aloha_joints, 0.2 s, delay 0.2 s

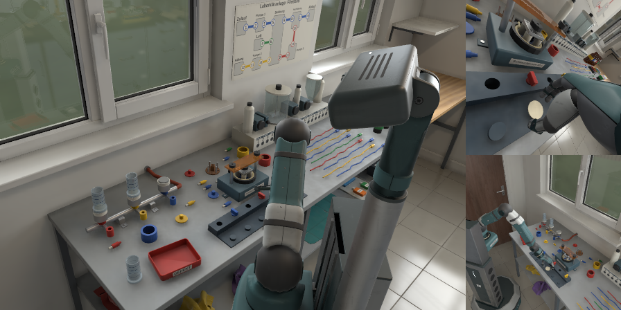R joints 91 48 102 -7 0, 69 -599 40, 0 0 -100, -1 -100 0, 53, tips 15 13 124, 21 80 126, 4 81 125. Torso joints 653. Base. Camera 115 641 1025, 9 -85 -53, -99 -14 5
[1.581, 0.833, 1.783, -0.117, -0.003, 0.55, 0.015, 0.013, 0.124, 0.021, 0.080, 0.126, 0.004, 0.081, 0.125, 0.653, 0.000, 0.000, 0.000]

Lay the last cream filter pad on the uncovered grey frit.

[1.581, 0.873, 1.771, -0.146, -0.003, 0.55, 0.015, 0.013, 0.124, 0.021, 0.080, 0.126, 0.004, 0.081, 0.125, 0.653, 0.000, 0.000, 0.000]
